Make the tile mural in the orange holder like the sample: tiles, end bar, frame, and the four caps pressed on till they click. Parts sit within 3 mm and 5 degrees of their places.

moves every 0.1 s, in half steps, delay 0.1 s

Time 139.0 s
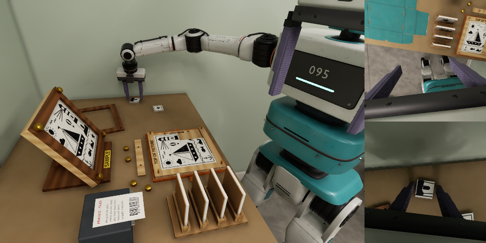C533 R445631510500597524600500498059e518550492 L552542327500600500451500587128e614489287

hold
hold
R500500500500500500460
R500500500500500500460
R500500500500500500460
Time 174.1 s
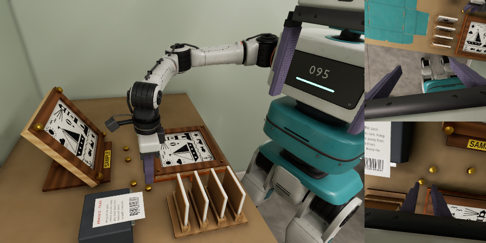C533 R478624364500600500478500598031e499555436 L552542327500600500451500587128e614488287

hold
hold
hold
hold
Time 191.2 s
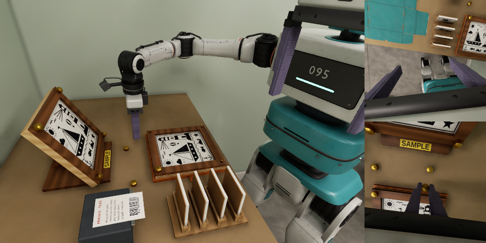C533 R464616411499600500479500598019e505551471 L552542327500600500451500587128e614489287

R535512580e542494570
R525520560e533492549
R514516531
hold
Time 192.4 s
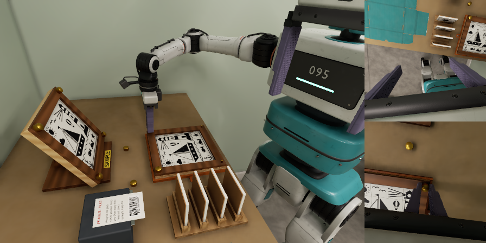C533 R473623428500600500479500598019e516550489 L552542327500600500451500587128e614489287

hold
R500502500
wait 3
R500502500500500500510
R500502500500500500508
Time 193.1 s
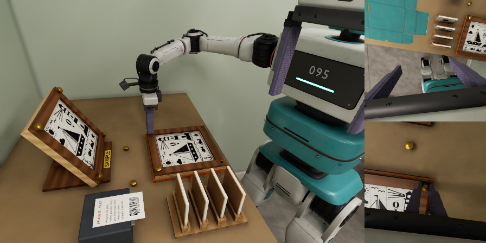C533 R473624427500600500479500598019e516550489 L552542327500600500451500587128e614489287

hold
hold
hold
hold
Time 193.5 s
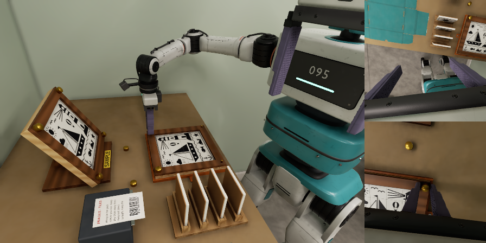C533 R473624427500600500479500598027e516550489 L552542327500600500451500587128e614489287

R500498500
R500484500
R500470500
R500476500
hold
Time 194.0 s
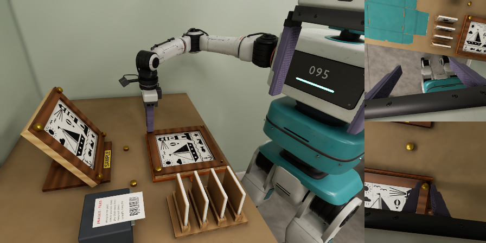C533 R473620427499600500479500598027e516549489 L552542327500600500451500587128e614489287

hold
R500500500500500500473
hold
hold
hold
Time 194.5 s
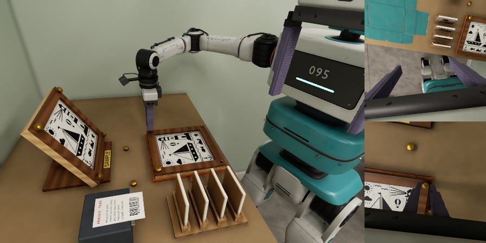C533 R473620427500600500479500598013e516549489 L552542327500600500451500587128e614489287

R500502500
R500506500
R500512500
R500518500
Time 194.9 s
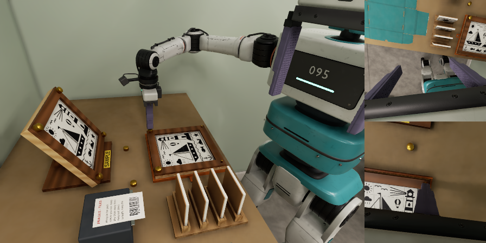C533 R473621427500600500479500598000e516549489 L552542327500600500451500587128e614489287

R500522500
R500528500
R500534502500500498500
R500534500
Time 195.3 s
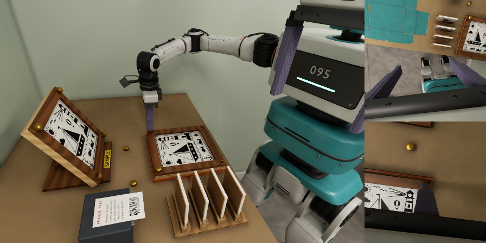C533 R473622427499600500479500598000e516550489 L552541327499600500451500587128e614489287

hold
hold
R500508500
R500486500501500498530
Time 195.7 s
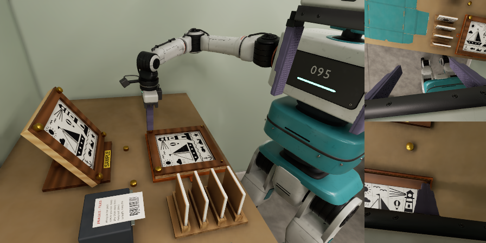C533 R473622427499600500479500598000e516550489 L553542327499600500451500587128e614489287

R500482500
R502486500
hold
hold
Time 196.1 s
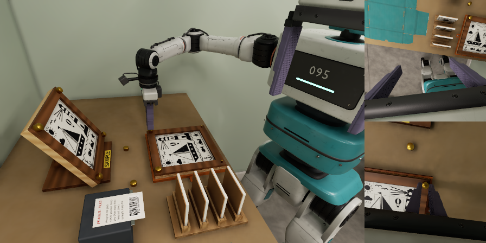C533 R473619427500600500479500598028e516550489 L552541327500600500451500587128e614489287

hold
hold
R500502500
R500506500
R500518500
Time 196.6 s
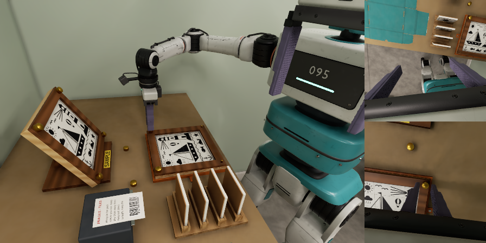C533 R473620427500600500479500598030e516549489 L552542327500600500451500587128e614489287

R500528500
R500524500
R500514500
hold
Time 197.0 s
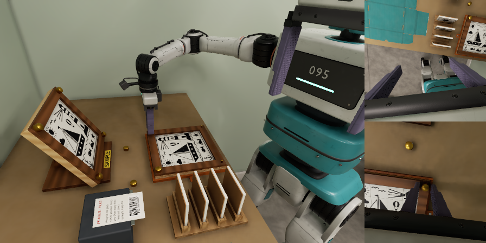C533 R473624427500600500479500598030e516551489 L552542327500600500451500587128e614489287

hold
R500500500498500500470
hold
R500500500500500500500
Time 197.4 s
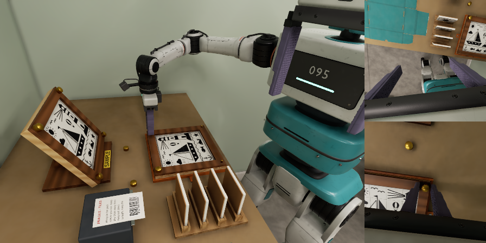C533 R473625427500600500479500598030e516551489 L552542327500600500451500587128e614489287

hold
hold
hold
hold
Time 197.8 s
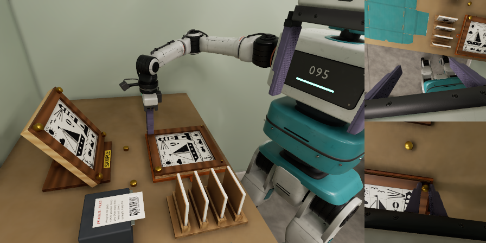C533 R473625427500600500479500598019e516551489 L552542327500600500451500587128e614489287

hold
hold
R500502500
R500500500
R500496500
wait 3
R500496500500500500511
hold
hold
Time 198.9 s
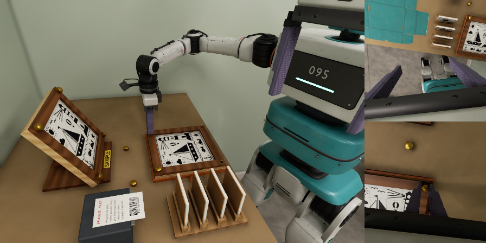C533 R473625427500600500479500598019e516551489 L552542327500600500451500587128e614489287

hold
R500492500
R500476500
R492468494500506498500
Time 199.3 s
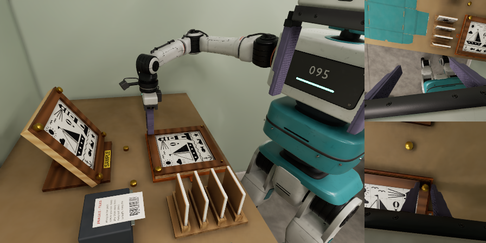C533 R473624427500600500479500598030e516550489 L552542327500600500451500587128e614489287

R478472479498518492500
R469482467497524488500
R461490460499526486500e463496445
R458496457499528488500
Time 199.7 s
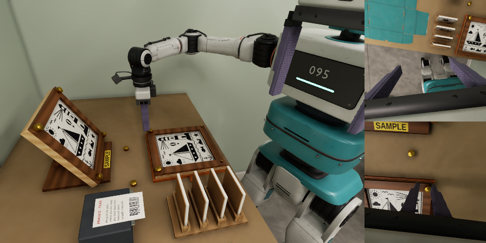C533 R469618423505600498490502599030e512550484 L552542327500600500451500587128e614489287

R456502457499528488500
R459514459499526488500
R461524460501526487500
R466526465501528487500
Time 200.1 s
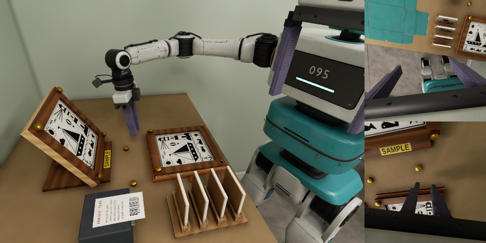C533 R460618414515599495511503599030e504551469 L552542327500600500451500587128e614489287

R473524474501528489500
R482518484502520491500
hold
R498502499500502500500
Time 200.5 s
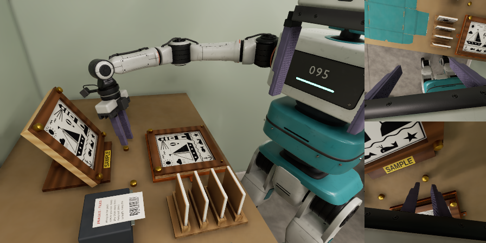C533 R454623408523597493529500596030e500554455 L552542327500600500451500587128e614489287

hold
hold
R500518502
R500534502
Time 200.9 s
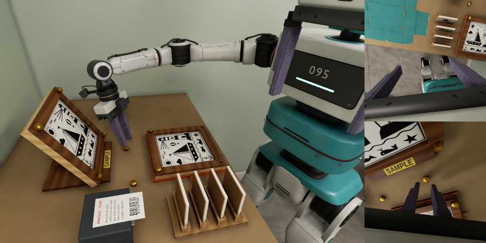C533 R454624408523597493530500595030e500554455 L552542327500600500451500587128e614489287

R500536502
R500526500
R500516500
R500510498
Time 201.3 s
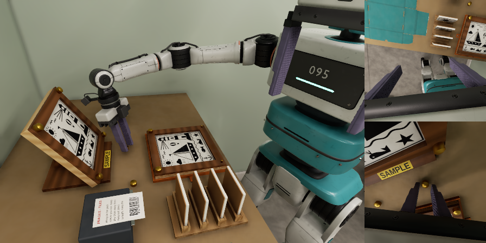C533 R454631408523597493530500595030e501557454 L552542327500600500451500587128e614489287

hold
hold
R498500500500500500470
hold
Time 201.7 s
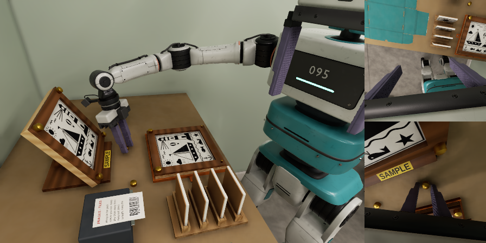C533 R454632408523597493530500595030e501557454 L552542327500600500451500587128e614489287

hold
hold
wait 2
R500496500
R500482500
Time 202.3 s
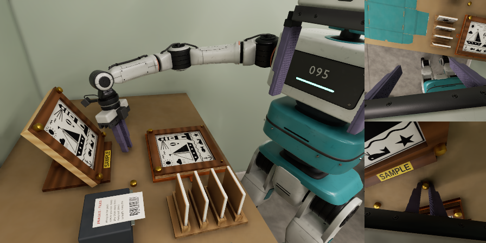C533 R454632408523597493530500595019e501557454 L552542327500600500451500587128e614489287

R505466503
R526454512500494502500
R551450522500486502500e515476568
R567448528500482500500e521472575
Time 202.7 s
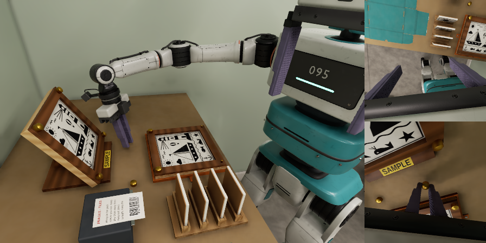C533 R456625409522597494528500596019e501555458 L552542327500600500451500587128e614489287

R576450532500482498500
R584466537499482496500
R590482537499484496500
R595494540501484498500
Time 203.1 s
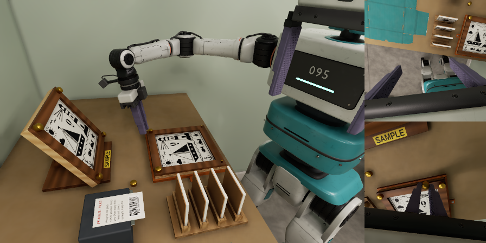C533 R472615416522598496515501599019e507550475 L552542327500600500451500587128e614489287

R593498540501482498500
R593502540500482498500
R595502540499482496500
R594500538501482496500
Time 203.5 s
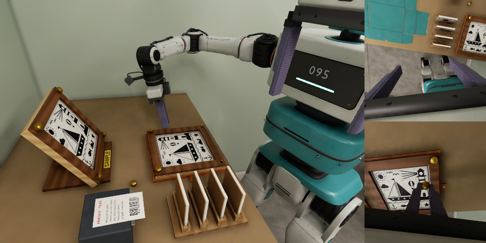C533 R492615425522598499503500600019e516549490 L552542327500600500451500587128e614489287

R592500539501482498500
R592502539500484498500
R590506539499484496500
R576516532501482496500
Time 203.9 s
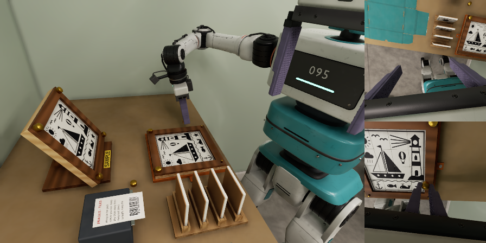C533 R512615433522598502490500599019e527547501 L552542327500600500451500587128e614489287

R555522523501484498500
R530514513500490498500
R509504504
hold
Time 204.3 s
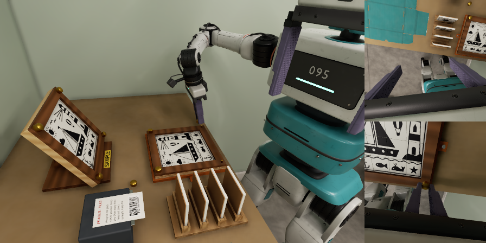C533 R524618439523597505479500598019e534546506 L552542327500600500451500587128e614489287

R500500500
R502502501
R513512503502500500500
R522522505
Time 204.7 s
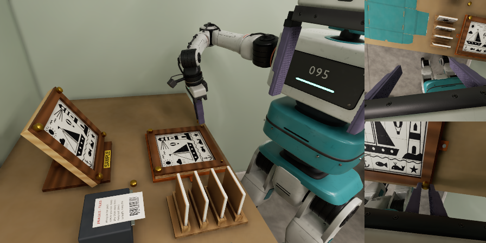C533 R525618439523597505479501598019e534546506 L552542327500600500451500587128e614489287

R517520504
R507512502
R500508500
R498508499
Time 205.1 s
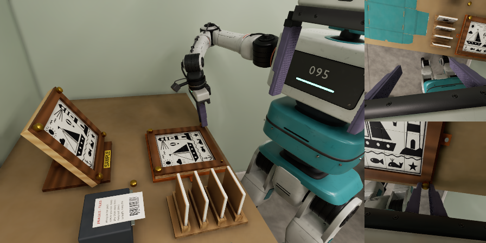C533 R528622440524597505479500598019e535546507 L552542327500600500451500587128e614489287

R500506498
hold
hold
R500502500
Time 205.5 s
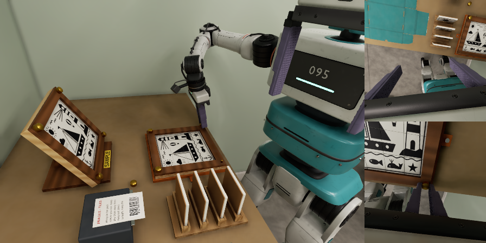C533 R528624439524597505479500598019e535546506 L552542327500600500451500587128e614489287

R500502500500500500510
R500502500500500500508
hold
hold
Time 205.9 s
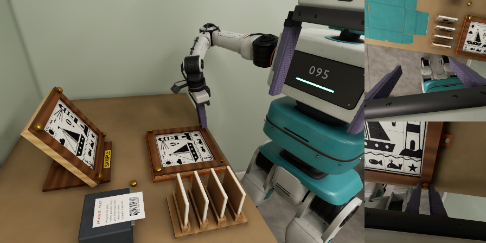C533 R528624439524597505479500598022e535546506 L552542327500600500451500587128e614489287

R500496500
R504482501
R509470502
R507478502
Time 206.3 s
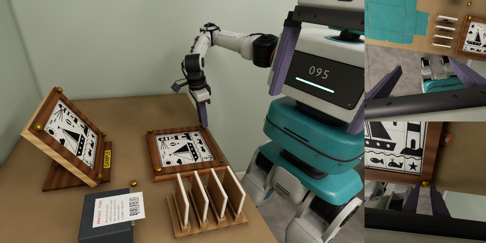C533 R529621439524597505479500598027e535546507 L552542327500600500451500587128e614489287

R502492501
hold
R500500500500500500473
R500500500
hold
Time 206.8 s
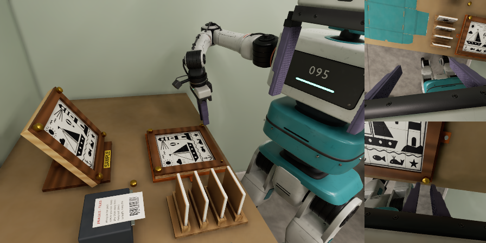C533 R529619440524597505479500598027e536545507 L552542327500600500451500587128e614489287

hold
hold
hold
hold
R500506500
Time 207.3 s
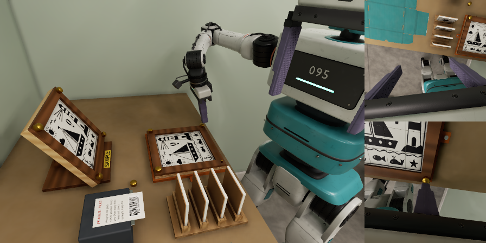C533 R529619440523597505479500598000e536545507 L552542327500600500451500587128e614489287

R500512500
R500518500
R502520500
R502526501
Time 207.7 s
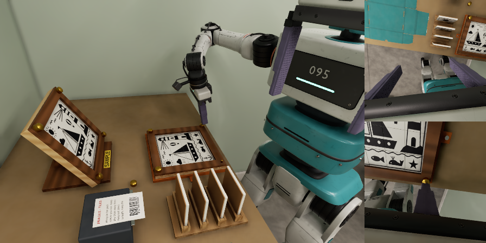C533 R529621440523597505479500598000e536545507 L552542327500600500451500587128e614489287

R504532501
R504532501
hold
hold
hold
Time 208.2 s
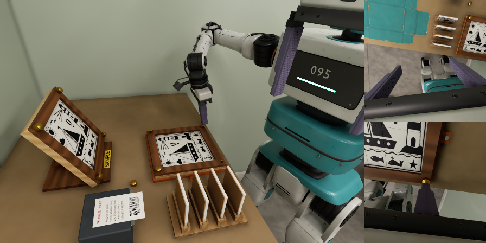C533 R529621440522597506479499598000e536545507 L552542327499600500451500587128e614489287

R502508500
R500486500499500496530
R500482500
R502486500
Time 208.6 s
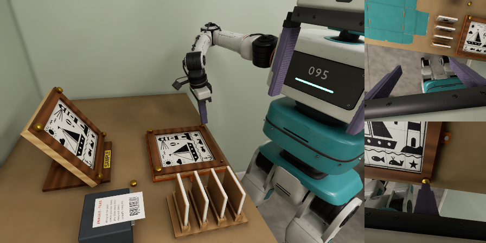C533 R529620440523597505479500598000e536545507 L552542327500600500451500587128e614489287

hold
hold
hold
hold
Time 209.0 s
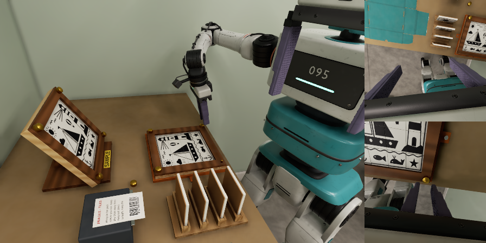C533 R529619440524597505479500598030e536545507 L552542327500600500451500587128e614489287

R496504499
R491508498
R493518498
R498526499
